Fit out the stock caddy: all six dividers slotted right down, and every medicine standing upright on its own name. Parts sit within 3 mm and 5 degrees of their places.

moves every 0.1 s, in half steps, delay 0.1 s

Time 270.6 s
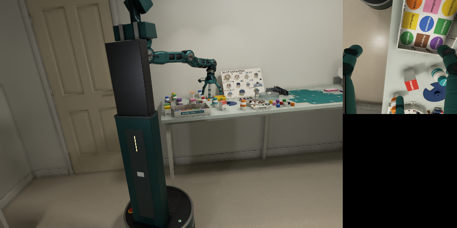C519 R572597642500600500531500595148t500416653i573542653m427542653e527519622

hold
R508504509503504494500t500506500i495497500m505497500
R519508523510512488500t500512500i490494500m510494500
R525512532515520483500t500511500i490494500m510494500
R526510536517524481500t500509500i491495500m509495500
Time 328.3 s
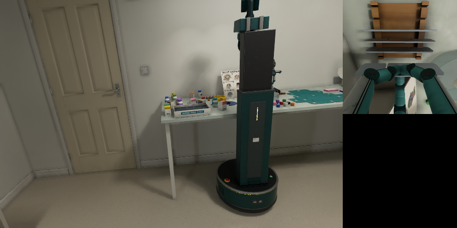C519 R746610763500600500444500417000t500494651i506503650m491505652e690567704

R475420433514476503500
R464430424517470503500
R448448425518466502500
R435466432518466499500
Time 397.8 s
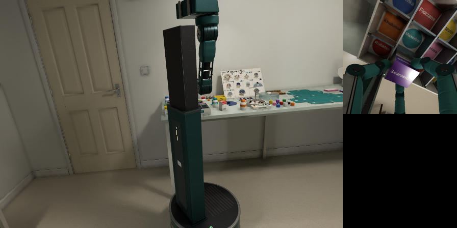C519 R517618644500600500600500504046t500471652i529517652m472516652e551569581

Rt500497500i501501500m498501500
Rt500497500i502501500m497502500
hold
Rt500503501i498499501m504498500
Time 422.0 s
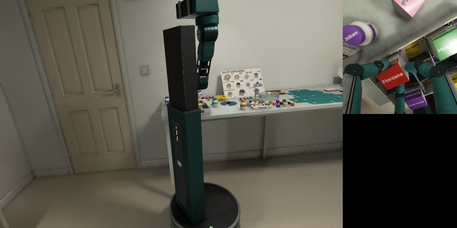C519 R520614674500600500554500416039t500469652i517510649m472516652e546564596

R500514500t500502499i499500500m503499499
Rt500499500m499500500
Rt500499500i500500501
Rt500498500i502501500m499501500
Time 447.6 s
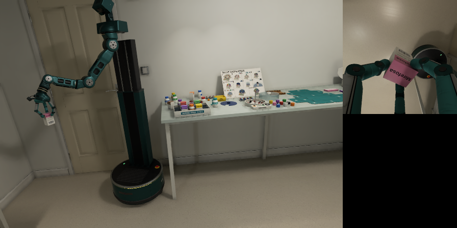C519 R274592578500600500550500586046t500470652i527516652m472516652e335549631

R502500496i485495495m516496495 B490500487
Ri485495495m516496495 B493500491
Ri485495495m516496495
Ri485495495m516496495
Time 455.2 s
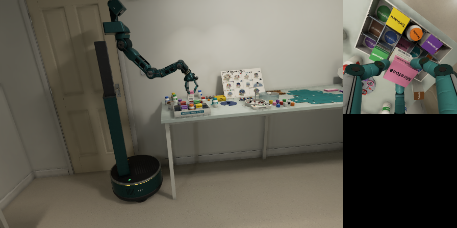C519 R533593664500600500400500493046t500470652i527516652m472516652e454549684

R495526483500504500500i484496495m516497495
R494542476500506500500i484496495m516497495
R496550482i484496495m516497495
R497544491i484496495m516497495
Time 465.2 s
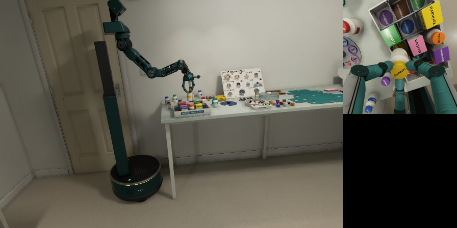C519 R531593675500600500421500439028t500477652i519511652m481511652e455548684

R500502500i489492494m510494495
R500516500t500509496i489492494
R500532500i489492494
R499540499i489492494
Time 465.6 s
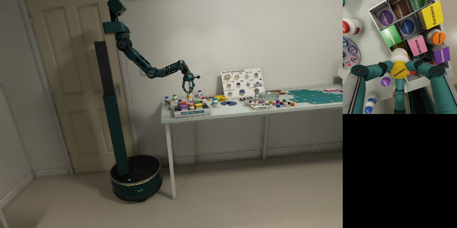C519 R531594675500600500421500439028t500477652i519511652m481511652e455549684

R500540497i489492494
R500542497i489492494
R500544500i489492494
R500546500i489492494
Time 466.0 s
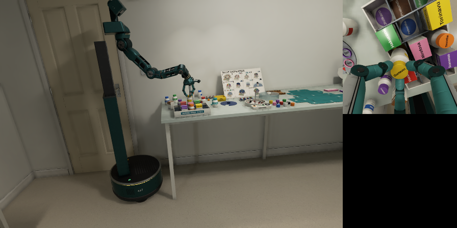C519 R531603674500600500421500439028t500477652i519511652m481511652e454549684

R500546500i489492494
R500536500t500510496i488491494m511494495
R500524500t500507497i491493496m508495496
R500512500t500503499i497497499m503498499
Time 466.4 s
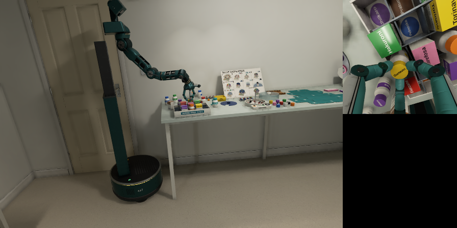C519 R531613674500600500421500439028t500477652i519511652m481511652e454549684

R500506500t500499500i501500500m499500500
Rt500499500
Rt500498500i501501500m499501500
Rt500498500i502501500m498501500
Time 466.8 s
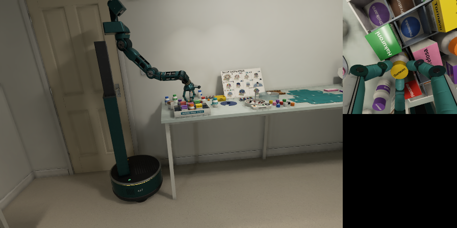C519 R531615674500600500421500439031t500475652i520512653m479512652e455549684

hold
R500498500
R497482500i502501500
R494462503500502500500
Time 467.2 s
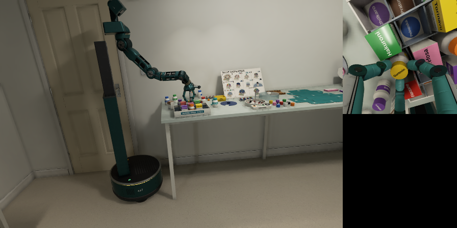C519 R531615674500600500421500439035t500473652i522512653m478513652e455549684

R484458510500506500500m499501500
R470464518500508500500t500498500i502501500m498501500
R450482526500514500500t500493500i507504500m493504500
R431500535500522500500t500488500i511506500m489506500
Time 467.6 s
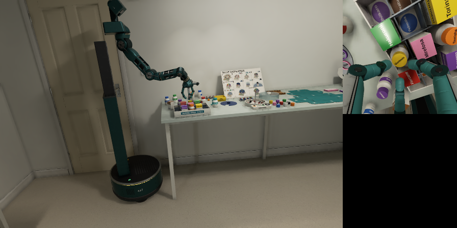C519 R527607676500600500418500442038t500473652i523513653m477513652e450553686

R418510542500524500500t500490500
R414512543501526501500t500494500
R414512543500526503500
R417512543499526501500i501501500m499501500
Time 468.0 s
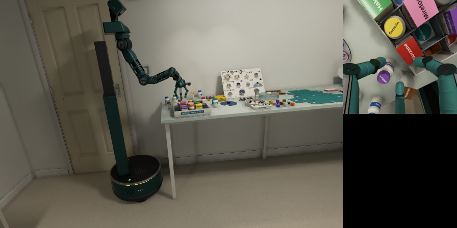C519 R511608684501600500410501457061t500461653i533519653m467519652e432565693

R417512543500526500500
R418512542500524500500
R431510535501520501500
R447506526501516501500
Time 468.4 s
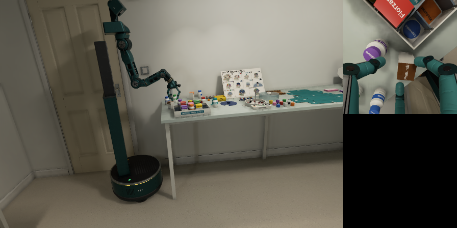C519 R492610693501600500403501475063t500460653i534520653m466520652e412571700

R471504513500510500500
R491502505
hold
hold
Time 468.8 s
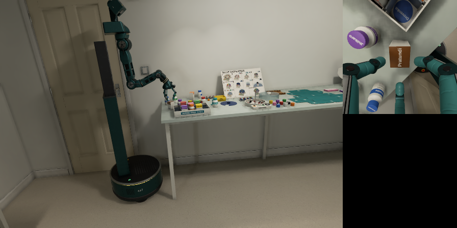C519 R485611696501600500401501483063t500460653i534520653m466520652e404571702

R500512500
R499522499
R499532499
R499538499t500503500i497498500m502499500
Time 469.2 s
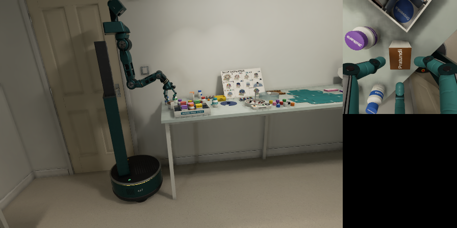C519 R485613696501600500401501483063t500460653i534520653m466520652e404571702

R500530500t500505500i495497500m504498500
R500514500t500505500
R500504500t500505500i495497500m504498500
Rt500505500i496497500m504498500
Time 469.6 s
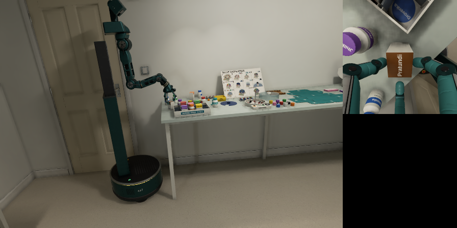C519 R485619696501600500401501483054t500465653i530518653m469518652e403571702

Rt500501500i499500500m504498500
Rt500502499i496498498m502499499
Rt500506498i491495497m506497498
Rt500511497i487492495m510494496
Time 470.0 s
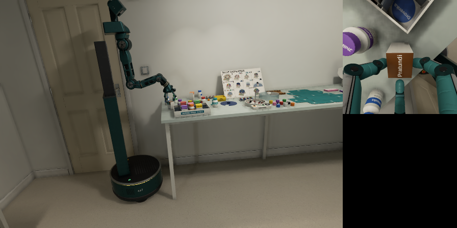C519 R485619696501600500401501483049t500466653i529517653m473516652e402571702

R500496500t500511497
R501478499500498500500t500512497i487492496m507496498
R504454499500494500500i487492495
R514432495500486500500
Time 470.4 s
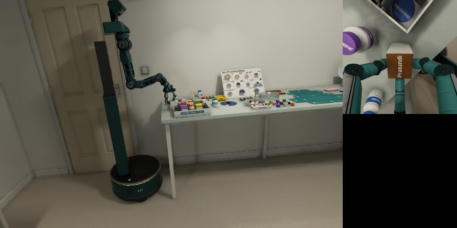C519 R485617696501600500402501482040t500468652i527516652m482510649e403571702

R526420489500476500500t500509497i487493496m499500500
R534430484499470501500t500508497i489494496m497502501
R537450484500466503500t500506498i491495497m495503502
R537466484501464501500i492495498
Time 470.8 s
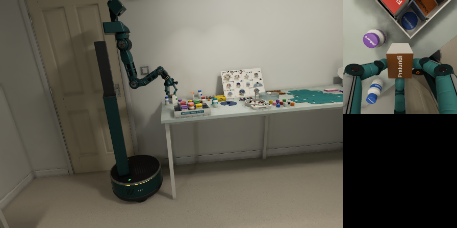C519 R490602694501600499406501467039t500468653i528516652m483510649e413570700

R536476483500464500500t500508498i490494497m499501501
R536482483500466500500t500509497i488493496m502499499
R537486484500466500500t500510497m503498499
R537490484500464500500t500509497
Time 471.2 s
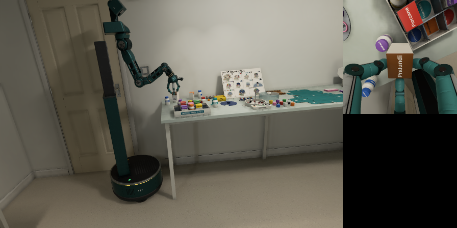C519 R498597691500600500418500443042t500468653i528516653m480512650e425567696

R537492484500464500500m501500500
R537494484500464500500t500508497i489494496m499500500
R536494483500466500500t500508498i490494497
R536492483501466499500t500507498m498501501
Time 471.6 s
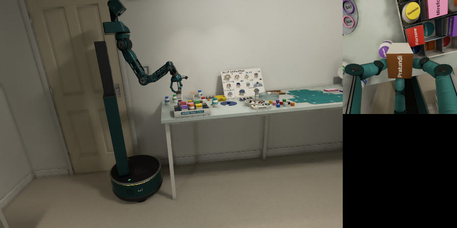C519 R506595687500600500436500423040t500468652i528516653m482511649e436563691

R537492484501464499500t500508497i489494496m499500500
R537494484500464500500
R536494483499466501500
R529494487500472500500t500510497i488493495m502499499
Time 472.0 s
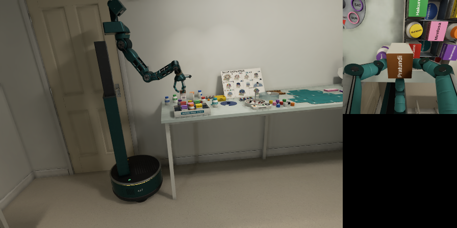C519 R514594684500600500458500409041t500468652i527516653m481511650e447556687

R521494491500480500500t500511497i487492495m503498499
R511496495500490500500
hold
hold
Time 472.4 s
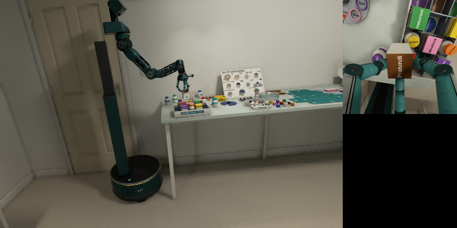C519 R519593681500600500473500404039t500468652i527516652m483510649e453550685

Rt500509497i488493496m499501500 B501500499
Ri489494496 B508500494
Ri490494497m497501501 B521500485
B536499475
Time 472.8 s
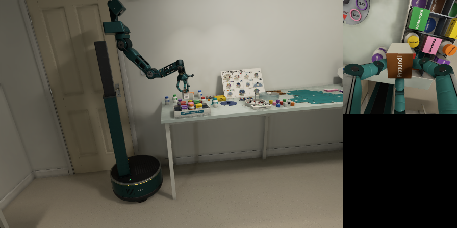C519 R519592681500600500473500404039t500468652i527516652m483510649e454550685

R510506502t500510497i488493496m501500500 B548499466
B556498461
B558498459
R502500496 B556498461
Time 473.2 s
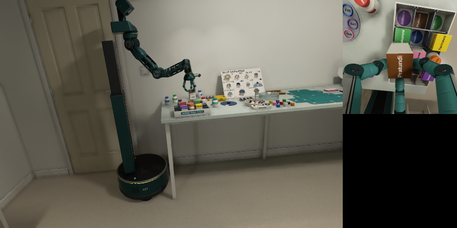C519 R536592673500600500464500407040t500468652i528516653m482510649e471550683

Rt500509497i488493496m499500500 B550498466
R493496498 B539499473
Ri489494496m498501500 B525499483
B511500493
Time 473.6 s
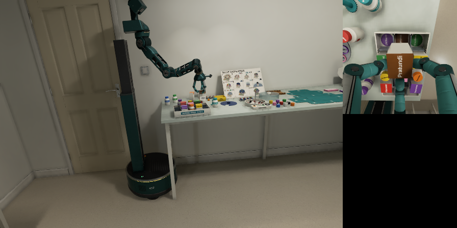C519 R555593662500600500454500411040t500468652i528516653m482510649e490550678

R491496503i488493496m500500501
Rt500510497i487492495m502499500
hold
hold
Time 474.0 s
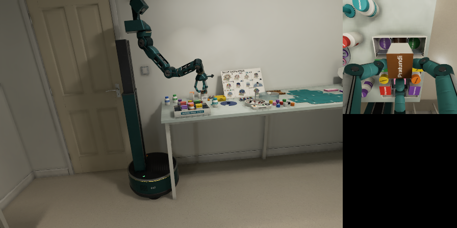C519 R556593661500600500453500412040t500468652i527516653m482511649e493550678

R506502500500498500500i488493496m500500499
Rt500508497i489494496m499501500
Rt500508498m498501501
hold
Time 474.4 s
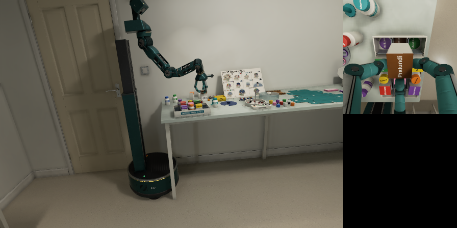C519 R556593661500600500454500411039t500468652i527516653m483510649e493550678

Rt500510497i487493495m501500499
R500504500i488493496m501499499
R503526500t500509497i489493496
R504548502m499500500
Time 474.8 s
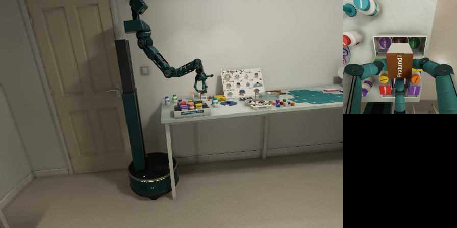C519 R556593661500600500454500411039t500468652i527516652m482510649e493550678

R503558500
R503556500
R500552500
R500548500t500511497i487493496m501499500
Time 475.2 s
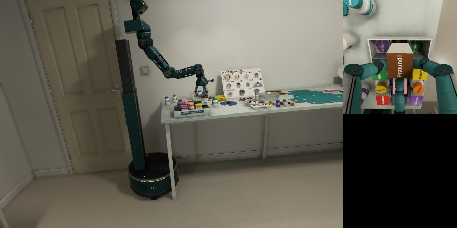C519 R557604661500600500454500411040t500468652i527516652m482510649e492551678

R500548500m502499500
R500544500
R500534500t500510497m501500500
R500524500t500507498i491495497m499501500
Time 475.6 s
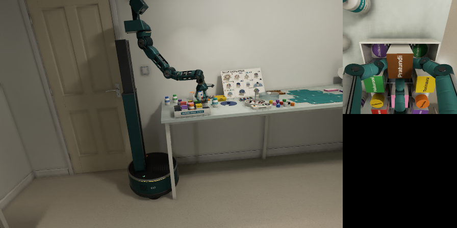C519 R557615661500600500454500411039t500469652i528516653m483510649e492551678

R500512500t500502499i497498499m499500500
R500504500t500499500i501500500
Rt500499500i501501500m499501500
Rt500499500i501501500m498501500
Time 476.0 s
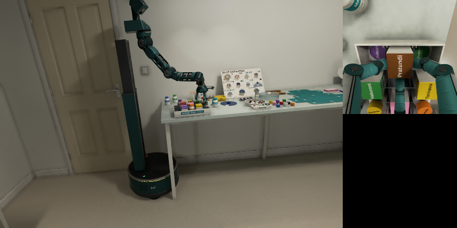C519 R557618661500600500454500411041t500467653i529517653m483510649e492551678

Rt500498500i502501500m497502500
Rt500495500i504502500m493504501
Rt500495500m490506503
Rt500498500i502501500m490506503
hold
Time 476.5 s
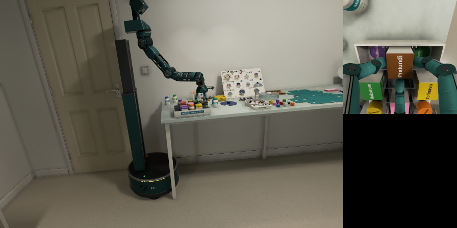C519 R557618661500600500454500411052t500462653i532519653m476514650e492551678

R500488500m496503501
R500466503t500501500
R499458520500498500500
R496462548500492500500
